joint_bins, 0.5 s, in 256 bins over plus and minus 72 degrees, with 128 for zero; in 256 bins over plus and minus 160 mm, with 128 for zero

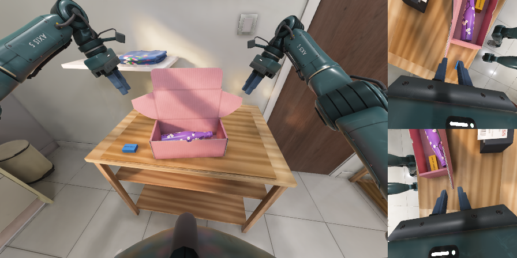R joints 93 23 -48 35 -99 112 -76, 614 -245 249, -1 42 -91, 100 2 0, 25. L joints 101 34 -72 58 -79 102 -59, 586 224 271, 8 -33 -94, -100 -5 -6, 25. Torso joints 252. Base. Head -3 39. Camera 115 -4 452, 78 -4 -63, -5 -100 0

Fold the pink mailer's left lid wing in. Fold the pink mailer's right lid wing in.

128 128 128 128 128 128 128 59 128 114 128 90 130 133 102 58 128 128 128 128 128 128
